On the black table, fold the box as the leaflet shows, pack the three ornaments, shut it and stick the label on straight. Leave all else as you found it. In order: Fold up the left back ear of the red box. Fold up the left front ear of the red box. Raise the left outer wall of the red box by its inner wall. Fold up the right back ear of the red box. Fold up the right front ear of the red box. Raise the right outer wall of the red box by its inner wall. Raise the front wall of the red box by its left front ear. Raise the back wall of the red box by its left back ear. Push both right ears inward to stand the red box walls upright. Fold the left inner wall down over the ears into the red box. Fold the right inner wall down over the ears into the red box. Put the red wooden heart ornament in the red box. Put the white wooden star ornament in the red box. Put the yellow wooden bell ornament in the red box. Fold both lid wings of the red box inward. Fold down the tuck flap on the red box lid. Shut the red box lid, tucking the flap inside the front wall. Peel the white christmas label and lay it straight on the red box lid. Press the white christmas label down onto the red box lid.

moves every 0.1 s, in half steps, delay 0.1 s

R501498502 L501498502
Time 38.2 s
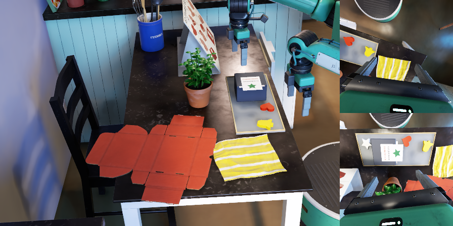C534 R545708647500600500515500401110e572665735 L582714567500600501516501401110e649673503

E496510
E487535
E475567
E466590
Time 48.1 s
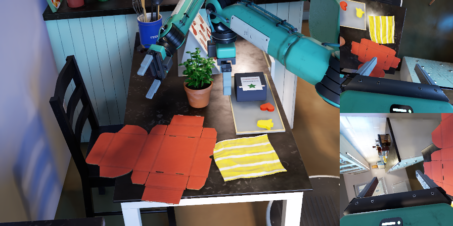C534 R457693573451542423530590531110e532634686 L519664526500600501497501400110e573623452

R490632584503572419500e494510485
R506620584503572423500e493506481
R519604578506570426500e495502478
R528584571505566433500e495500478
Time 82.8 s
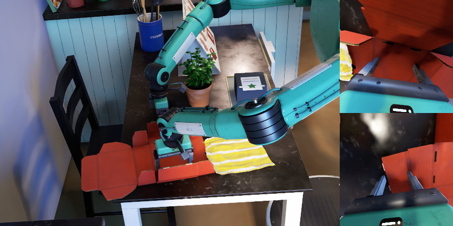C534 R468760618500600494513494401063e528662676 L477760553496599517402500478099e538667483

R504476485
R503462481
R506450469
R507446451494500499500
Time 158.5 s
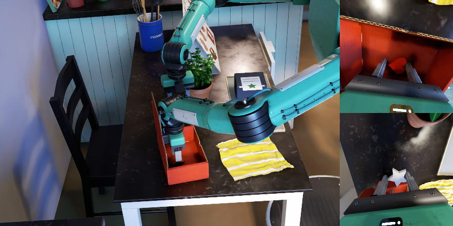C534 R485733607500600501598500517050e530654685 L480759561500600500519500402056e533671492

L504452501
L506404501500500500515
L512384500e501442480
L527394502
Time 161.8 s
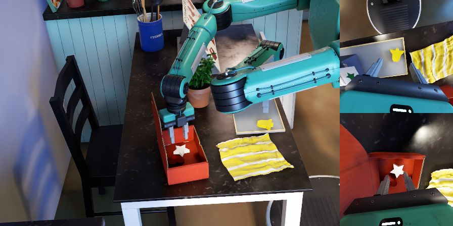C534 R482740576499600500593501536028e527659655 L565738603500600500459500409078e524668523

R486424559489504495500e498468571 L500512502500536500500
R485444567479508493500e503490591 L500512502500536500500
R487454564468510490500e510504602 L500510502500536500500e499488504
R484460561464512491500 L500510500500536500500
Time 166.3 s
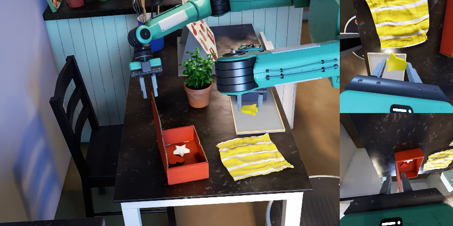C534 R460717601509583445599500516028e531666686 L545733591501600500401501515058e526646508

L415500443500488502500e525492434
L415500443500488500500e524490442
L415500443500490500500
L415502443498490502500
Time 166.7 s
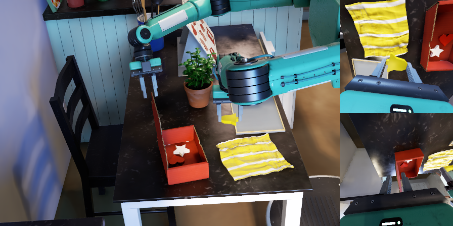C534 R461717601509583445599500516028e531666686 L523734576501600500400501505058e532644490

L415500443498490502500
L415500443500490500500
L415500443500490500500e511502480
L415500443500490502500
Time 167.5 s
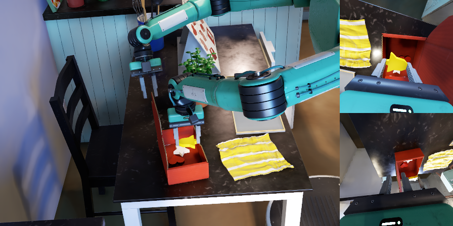C534 R461717601509583445599500516028e531665686 L488739552500600500400500491058e537649482

L489590493500498500500e487546522
L498584500e487546524
L502564502500500502500
L502542502500500502510
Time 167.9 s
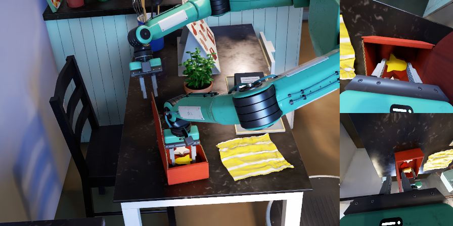C534 R460716601509583445599500516028e531665686 L486757551500600500400500491058e535658485

L502520502500500502508
hold
hold
hold
hold
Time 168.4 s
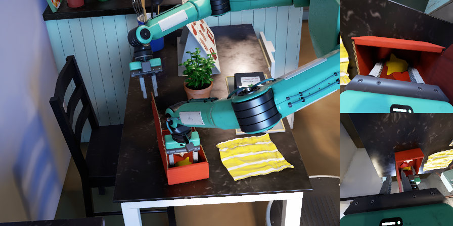C534 R461717601509583445599500516028e531665686 L486760551500600500400500491066e535660486

L502452500
Re499502494 L504406497500500500462e507452481
Re497500492 L505390493506500501500e518446469
L506398485514498500500e530462453
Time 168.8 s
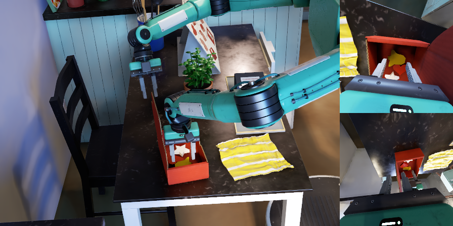C534 R461717601509583445599500516028e531665686 L486744551499600502400499490034e537651481

Re499508492 L508412471524498501500e547478431
L510426454533496503500e565492418
L514440441537496505500e579504412
L515444435537496505500
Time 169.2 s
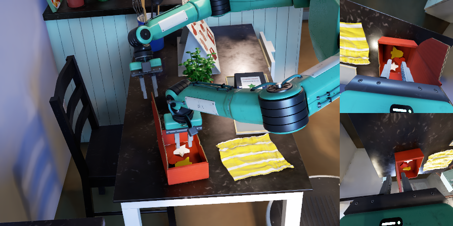C534 R461717601509583445599500516028e531666686 L487729543497598521401499488028e547648468

L517450431537496503500
L511452432537496503500
L490458433533496503500
L465468436527496504500
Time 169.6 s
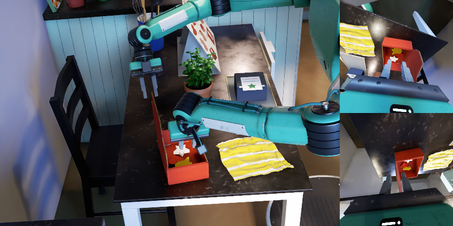C534 R461717601509583445599500516028e531666686 L489718528493588546401500485028e567651451

L433490457516498502500
L416508478e445510536
L443510494e450504533
L480502501e478498515
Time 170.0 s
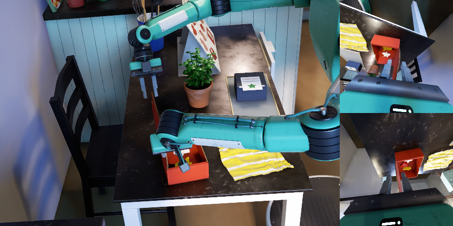C534 R460717601509583445599500516028e531666686 L475717519491583555401500484028e566654452

Le495500505
hold
hold
hold
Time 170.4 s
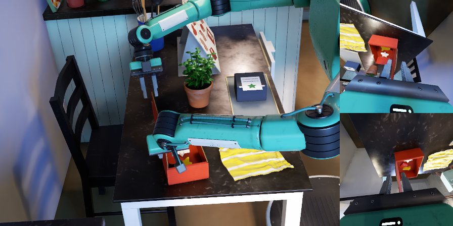C534 R461716601509583445599500516028e531666686 L474717518491583555401500483028e564654453

hold
L503498504
L503498504
hold
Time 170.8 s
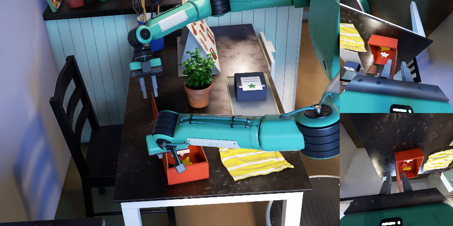C534 R461717601509583445599500516028e531666686 L474718519491583555401500484028e564654453

hold
R505522489498502500500 L502520514
R507544477 L501540524500502500500
R506548473498500500500 L500544528
R505534477 L499532524
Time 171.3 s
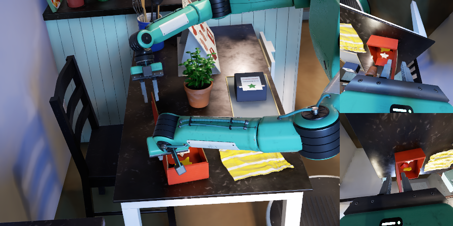C534 R461722598509583445599500515028e531669684 L474722521491583555401500484028e562656454

R507518489 L502516516
L503502506
hold
R502496502500500500472 L502498502500500502472
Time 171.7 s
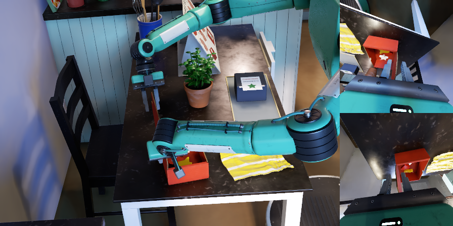C534 R461727595509583444599500515028e531672682 L473727524492583555401500484028e560658456

hold
hold
hold
hold
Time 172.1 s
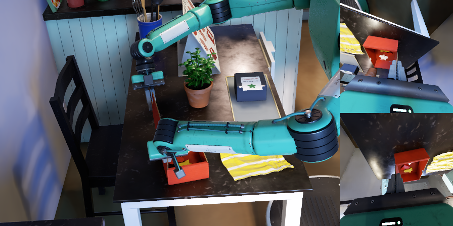C534 R461727595509583444599500515002e531672682 L473727524491583555401500484002e561658456

hold
L502498502500500500500
hold
R503498504
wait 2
R509498505500518500500e503494520 L508498503500484500500
R515498504500534500500 L515498504500468500500e522484483
R519498503500538500500 L519498505500462500500
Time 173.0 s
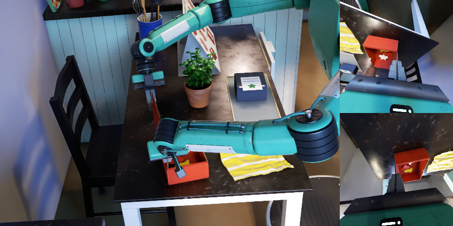C534 R462726595503583444600500507002e532670687 L474727525487583554403500476002e563656454

R517498504500538500500 L515498506500460500500
R514500502500540500500 L513498506500460500500
R514500500500540500500 L515498508500462500500
R516500500500540500500 L515498508500462500500
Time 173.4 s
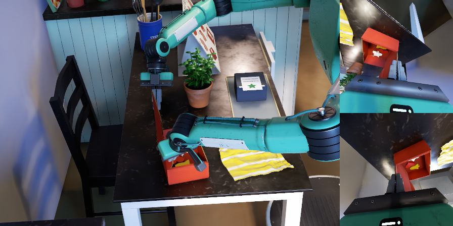C534 R465726595489582445598501481002e534668693 L477727526473583549412500452002e567654451

R516500498502538500500e499472508 L513498508500460500500
R514500498502538498500e496466501 L512498510500460500500
R514500498502540498500e495476495 L512498510500462498500
R514500496502540500500e495482491 L510498513500462498500
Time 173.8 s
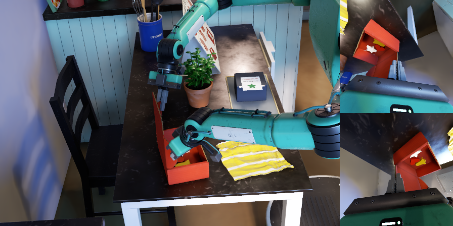C534 R468726594473582450589501454002e534662697 L479727527460582540430500429002e569651449

R514500496500540500500e494488489 L510498513498460500500
R513500494500538502500e494496485 L512500512498460502500
R515502494499538506500e494504483 L512502512499462506500
R515502494497538508500 L512502514499462508500
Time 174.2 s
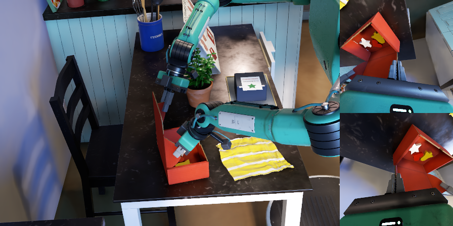C534 R471726592458582461569501428002e533660695 L482727530448582524456499410002e568652451

R515504494497538508500 L512502514501462510500
R515504492497538510500 L510502515502464512500
R515504492496536513500 L510504515502464514500
R517506492494534515500 L512504514502466516500e471526524
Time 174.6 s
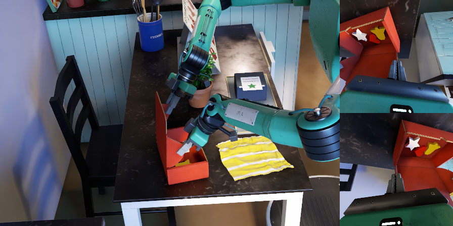C534 R474727590442577473546503412002e532665691 L484728533437577509482497402002e563658453

R517508494492534517500 L514506514503468518500e469524527
R515508494491532520500 L512508516503468520500
R515510494491530521500 L514510514503470524500
R516514496489524526500 L514512512504476528500
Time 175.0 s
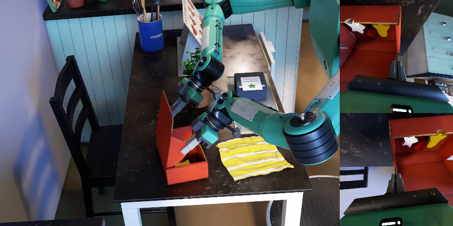C534 R477729588427567484523502403002e532674685 L486730536426567493508497400002e557664459

R518516497490520528500e507546479 L516516510502480530500
R516516500492514529500e508540483 L515516508502488530500
R512516502494508529500e508536487 L513516504500494528500
R511518505496504527500 L513516504498496527500
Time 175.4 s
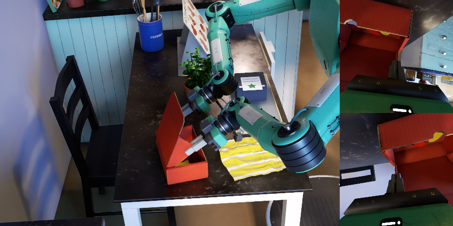C534 R480732587415551489512498401002e533681682 L489733538416551484519501402002e555672462

R511516505496502527500 L512516502498498527500
R509516505496502529500 L510518503496500527500
R508516503498502527500 L510516501495500525500e496530517
R505510503498502516500 L508510501498500516500
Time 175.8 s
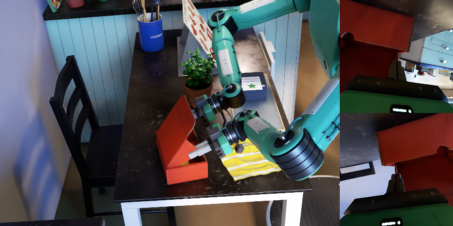C534 R482736587406532488511497401002e536689681 L491737538407532482520503402002e555680465

hold
hold
L502498502
R501498504502502498520
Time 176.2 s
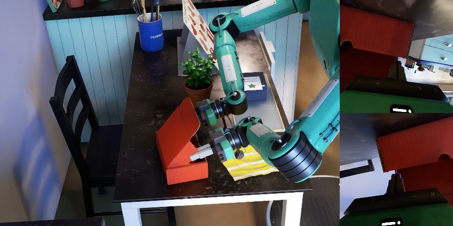C534 R483738587404525488512496401002e537692680 L491738538405525482520503402002e555683467

hold
hold
hold
R506496501
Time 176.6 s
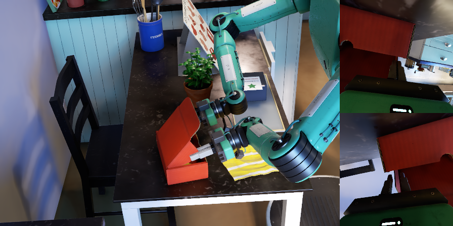C534 R483738588404526489511497401022e537692680 L491738538405526482520503402002e555683467

R533488507500498500500e499496510
R559476516500496500500e501490524
R551468531508492499500e500472542
R526464543518486496500e498452555
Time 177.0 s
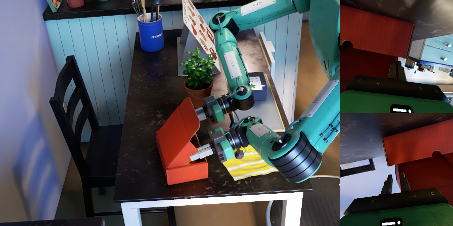C534 R491735590404526487513498401022e537691683 L491738538405526482520503402002e555683467

R512468545525482492500e496438559
R512472539529478490500e497432553
R511470533529478490500e499428547
R506466527529478492530e498422541
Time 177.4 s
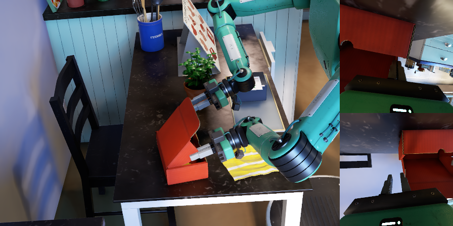C534 R494728598409535479528515405022e536678695 L491738539405526482520503402002e555683467

R501464522529478492500e498420531
R496460515529478490500e499416522
R493458505531478490500e495408511
R490458499531478490500 Le498502502
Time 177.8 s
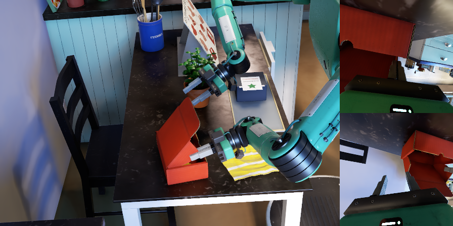C534 R493719602417548472547535419052e536656702 L491738539405526482520503402002e555683466

R487458494529478490500
R487458492529478490500
R489462491531476490500
R486460490529476492500
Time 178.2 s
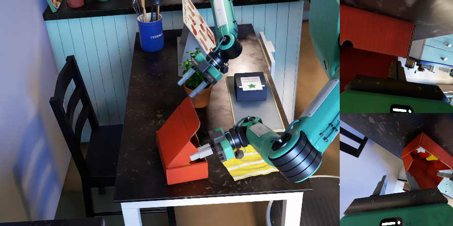C534 R490710600426561471563547438052e536636699 L491738539405526482520503402002e555683467

R488464486529478492500
R489468479531478490500e505414447
R490472471531478490500e503420435
R493478465529478490500e502434431
